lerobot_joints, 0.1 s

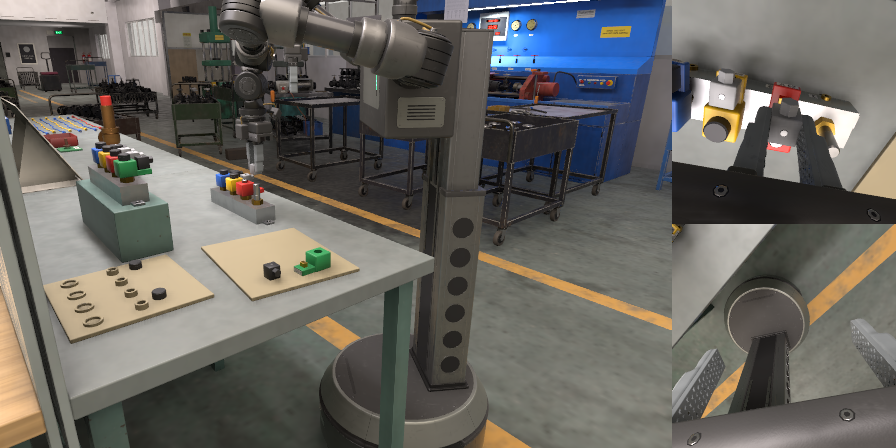R joints 127 34 -85 142 -79 38 -156, 334 -194 1163, 0 0 -100, 0 -100 0, 110. L joints 105 4 -108 107 -69 9 44, 450 36 974, 0 0 -100, -53 85 0, 23. Torso joints 760. Base. Camera 394 1306 1253, -12 -94 -33, -99 13 0
{"right_j1.pos": 127.2, "right_j2.pos": 33.5, "right_j3.pos": -85.4, "right_j4.pos": 142.1, "right_j5.pos": -78.5, "right_j6.pos": 38.4, "right_j7.pos": -156.1, "right_grip.pos": 100, "left_j1.pos": 105.2, "left_j2.pos": 4.5, "left_j3.pos": -108.4, "left_j4.pos": 107.3, "left_j5.pos": -69.3, "left_j6.pos": 9.3, "left_j7.pos": 44.2, "left_grip.pos": 21, "t1.pos": 759.9, "forward.pos": 0.0, "left.pos": 0.0, "turn_left.pos": 0.0}

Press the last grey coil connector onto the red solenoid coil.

{"right_j1.pos": 127.2, "right_j2.pos": 33.6, "right_j3.pos": -85.5, "right_j4.pos": 142.0, "right_j5.pos": -78.6, "right_j6.pos": 38.3, "right_j7.pos": -156.3, "right_grip.pos": 100, "left_j1.pos": 103.0, "left_j2.pos": 4.0, "left_j3.pos": -109.6, "left_j4.pos": 106.5, "left_j5.pos": -68.7, "left_j6.pos": 7.2, "left_j7.pos": 43.7, "left_grip.pos": 0, "t1.pos": 759.9, "forward.pos": -0.2, "left.pos": 0.0, "turn_left.pos": 0.0}
